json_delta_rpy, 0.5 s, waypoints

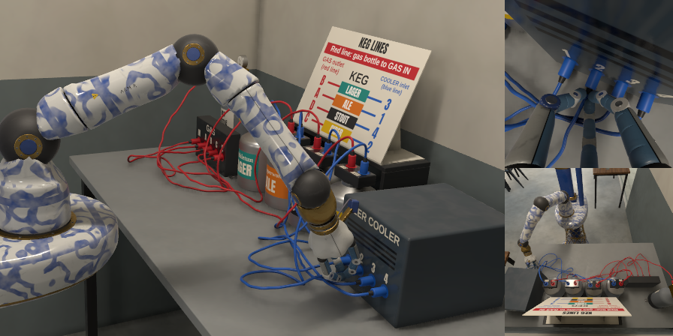R 643 -221 826, 49 13 -86, -12 -97 -22, 3, tips 0 -13 147, 4 5 147, -7 5 147. Base. Camera -122 -1206 1478, 45 83 -33, 89 -46 6

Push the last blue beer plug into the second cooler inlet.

{"arm": {"position": {"x": 15.1, "y": -0.4, "z": 0.4}, "rotation": {"roll": 0.0, "pitch": -0.6, "yaw": -0.2}, "grip": 0.00, "thumb": {"thumb_x": 0.0, "thumb_y": 8.0, "thumb_z": -3.0}, "index": {"index_x": -9.0, "index_y": -7.6, "index_z": -5.2}, "middle": {"middle_x": 7.3, "middle_y": -4.8, "middle_z": -4.1}}, "base": {"forward": 0.1, "left": 0.0, "turn_left": 0.0}}
